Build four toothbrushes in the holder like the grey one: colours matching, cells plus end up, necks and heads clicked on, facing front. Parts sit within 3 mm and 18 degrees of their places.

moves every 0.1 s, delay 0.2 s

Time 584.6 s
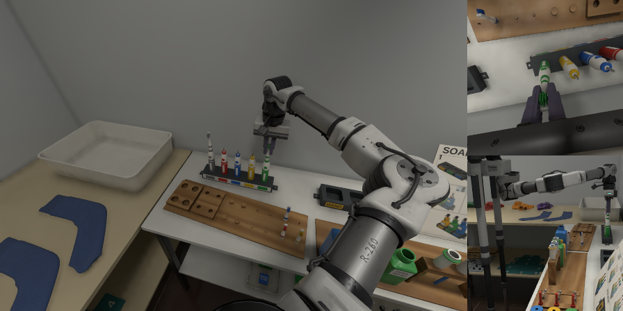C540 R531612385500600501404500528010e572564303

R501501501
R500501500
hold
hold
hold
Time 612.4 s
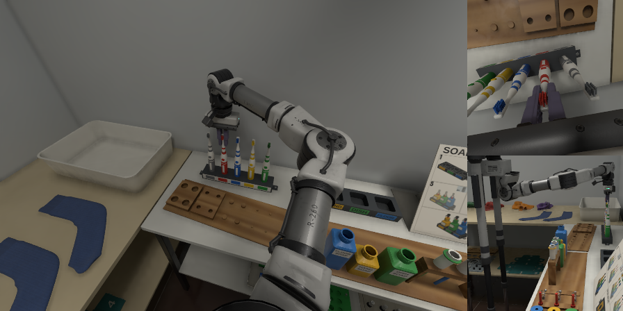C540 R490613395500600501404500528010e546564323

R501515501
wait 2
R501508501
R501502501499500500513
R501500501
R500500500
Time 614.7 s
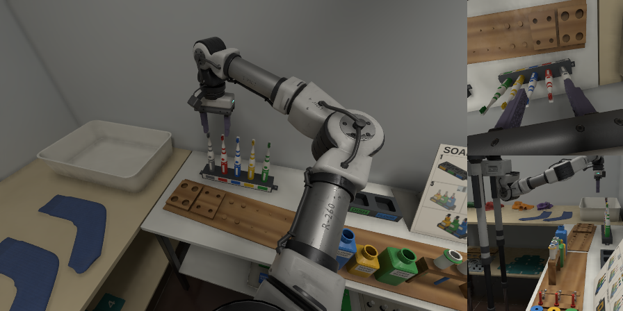C541 R485590376500600501404500527060e552552316

hold
hold
hold
hold
hold
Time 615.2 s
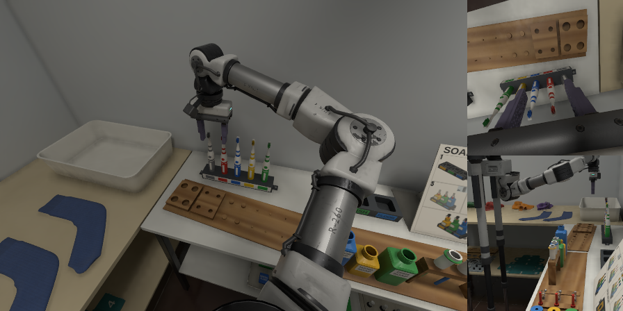C541 R484591373500600500404499527060e553552315

hold
hold
hold
hold
hold
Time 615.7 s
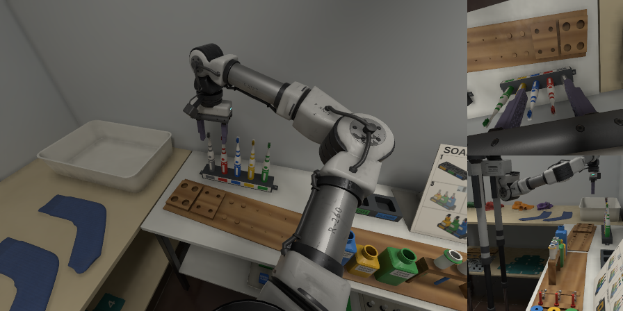C541 R484591373500600500404500527060e553552316

done
